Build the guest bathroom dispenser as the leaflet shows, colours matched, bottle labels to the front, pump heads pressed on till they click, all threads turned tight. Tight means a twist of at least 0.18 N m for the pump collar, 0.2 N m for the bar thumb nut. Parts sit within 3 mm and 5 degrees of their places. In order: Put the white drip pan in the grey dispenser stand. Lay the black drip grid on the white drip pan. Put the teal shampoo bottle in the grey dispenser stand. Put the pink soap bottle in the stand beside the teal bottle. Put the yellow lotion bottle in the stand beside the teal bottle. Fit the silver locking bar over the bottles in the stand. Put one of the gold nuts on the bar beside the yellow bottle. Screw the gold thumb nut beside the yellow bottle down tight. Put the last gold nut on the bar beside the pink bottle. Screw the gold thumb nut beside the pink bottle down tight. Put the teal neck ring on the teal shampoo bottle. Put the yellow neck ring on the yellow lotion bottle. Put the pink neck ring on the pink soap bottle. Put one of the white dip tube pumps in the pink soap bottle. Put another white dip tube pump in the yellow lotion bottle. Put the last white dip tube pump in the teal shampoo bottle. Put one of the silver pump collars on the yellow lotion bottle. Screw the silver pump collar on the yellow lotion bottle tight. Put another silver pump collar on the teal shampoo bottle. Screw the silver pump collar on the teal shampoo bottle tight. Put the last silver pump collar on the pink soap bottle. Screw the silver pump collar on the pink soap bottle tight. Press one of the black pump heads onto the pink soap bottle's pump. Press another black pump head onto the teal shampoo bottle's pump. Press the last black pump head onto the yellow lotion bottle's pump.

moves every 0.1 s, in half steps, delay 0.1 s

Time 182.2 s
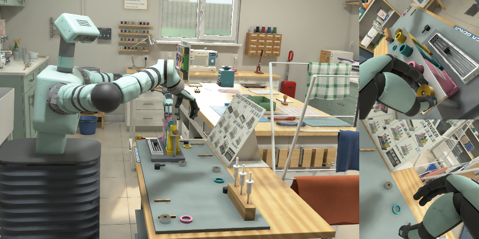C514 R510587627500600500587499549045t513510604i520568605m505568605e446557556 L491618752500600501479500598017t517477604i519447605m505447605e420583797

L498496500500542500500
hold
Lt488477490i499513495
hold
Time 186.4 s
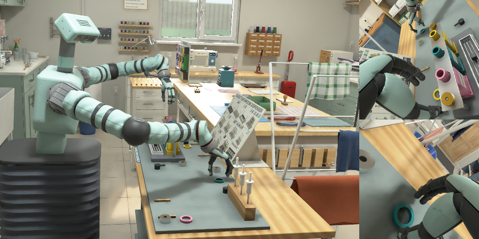C514 R546644633500600500599500515052t512507604i520571605m505572605e467590580 L490597754500600500441500581044t512489604i520433605m506432605e413570802

L496480503500464500500
L496480503500464500500
L496478501500464500500
L496480501500462500500
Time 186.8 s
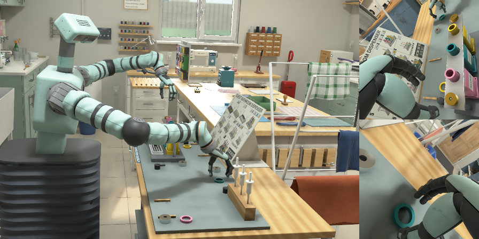C514 R546644633500600500599500515052t512507604i520571605m505572605e467590580 L489593754500600500419500558044t512489604i520433605m506432605e408564803

L496480501500462500500
L496480503500464500500
L496480503500466500500
L496482501500470500500
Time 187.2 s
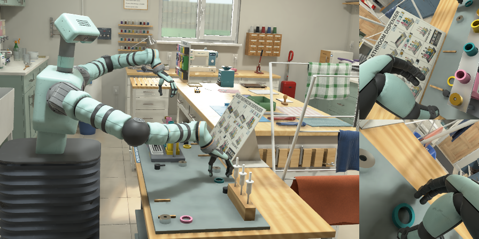C514 R546644633500600500599500515052t512507604i520571605m505572605e467590580 L489589755500600500407500536044t512489604i520433605m506432605e407560803

L496486501500478500500
L498490500500486500500
L498494500
hold
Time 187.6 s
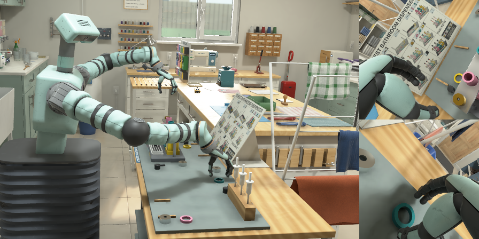C514 R546644633500600500599500515052t512507604i520571605m505572605e467590580 L489587755500600499402500519044t512489604i520433605m506432605e407558803

hold
R498510500t500506500i500495500m500495500
R498522500
R498524498t500506500i500495500m500495500
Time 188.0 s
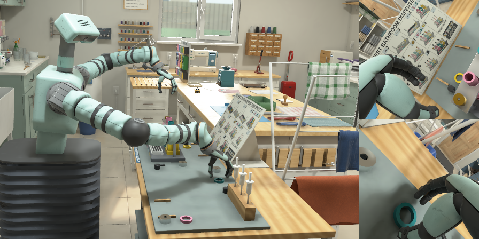C514 R546646633500600500599500515048t513509604i520569605m505570606e467591580 L489587755500600499402500518044t512489604i520433605m506432605e407558803

R498518498t500505500i500495500m500495500
R498508498t500504500i500495500m500495500
Rt500504500i500495500m500495500
R496502499t500504500i500495500m500495500
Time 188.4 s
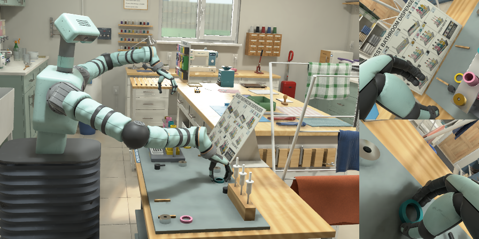C514 R546649633501600500599499515037t513514604i520563605m505565606e467593581 L489587755500600499402500519044t512489604i520433605m506432605e407558803

Rt500499500i500501500m500494500
Ri500501500
Rm500494500
Rm500494499
Rm500493499
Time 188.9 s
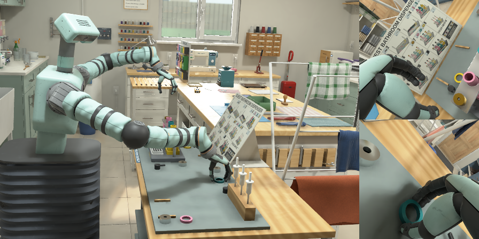C514 R546649633501600500599499515038t512514604i520564605m505564606e467593581 L489587755500600499402500519044t512489604i520433605m506432605e407558802

hold
R496502499
Rt500502500i500499500m500499500
R496500499t501506500i499497500m500497499
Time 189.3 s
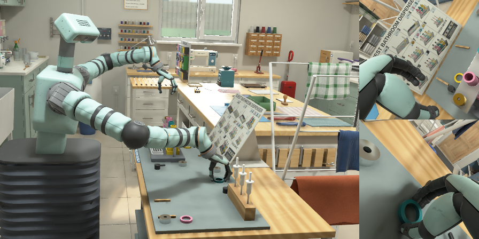C514 R546649633501600500599499515037t512513604i520564605m505561606e467593581 L489587755500600499402500519044t512489604i520433605m506432605e407558802

R496486499t501509499i499496500m500496499
R496472499
R498462498i500496499m500495499
R498464500t500505499
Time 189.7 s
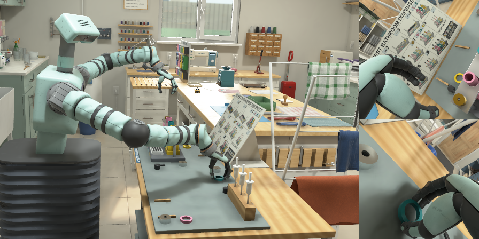C514 R546645633500600500599500515034t513516604i520563606m505561605e467591580 L489587755500600499402500519044t512489604i520433605m506432605e407558802

R498478500
Rt500506499i500497500m500496499
Rt500507499i500498500m500497499
hold
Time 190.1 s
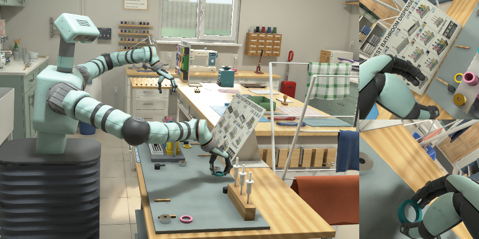C514 R546642633500600500599500515034t513515604i520562605m505560605e467589580 L489587755500600499402500519044t512489604i520433605m506432605e407558803

R494496503
R485486521
R475474541
R464462561
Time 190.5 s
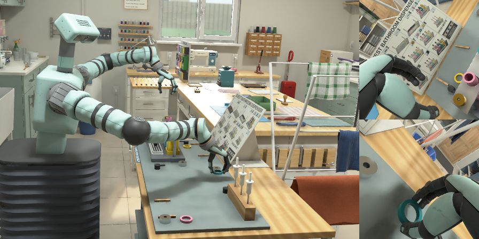C514 R544641636500600500599500515034t513515604i520562605m505560605e467589580 L489587755500600499402500519044t512489604i520433605m506432605e407558803

R458456574
R455454581
R453452581t500508499i499497499m500496499e520478535
R453452581t500509499
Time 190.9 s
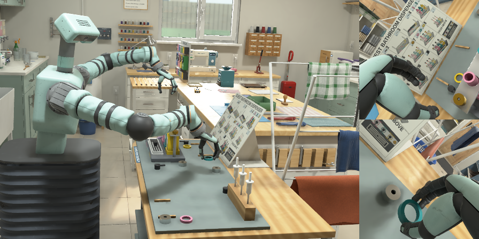C514 R535632652501600500599499515034t513515604i520562605m505560605e470587584 L489587755500600499402500519044t512489604i520433605m506432605e407558803

R455452579m500495499
R455452579i500496500
R453452581
R453454581
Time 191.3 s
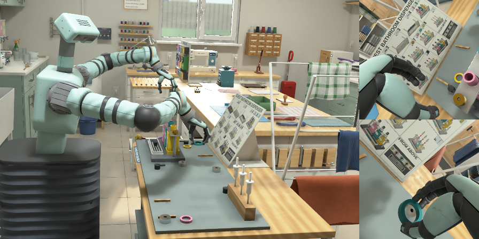C514 R525622670500600500599499515033t512515604i520562605m505560606e475582594 L489587755500600499402500519044t512489604i520433605m506432605e407558802

R453454579502500502500
R453454579
R453458581
R452466584
